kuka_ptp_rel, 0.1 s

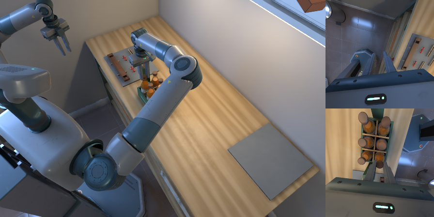R joints 108 8 -106 87 -72 78 7, 602 46 188, 0 0 -100, -92 38 0, 26. L joints 100 80 -79 117 -78 108 -51, 444 481 258, 0 0 -100, 100 0 0, 29. Torso joints 727. Base. Camera 23 -493 1034, 45 32 -83, 58 -81 0

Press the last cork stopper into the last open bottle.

R: PTP_REL {A1 -0.23, A2 -0.03, A3 -0.10, A4 -0.07, A5 -0.19, A6 -0.14, A7 -0.03}
R: GRIP(0.6)
L: PTP_REL {A1 -0.97, A2 -1.70, A3 -0.37, A4 -0.69, A5 -0.83, A6 -1.13, A7 -0.02}
L: GRIP(56.5)
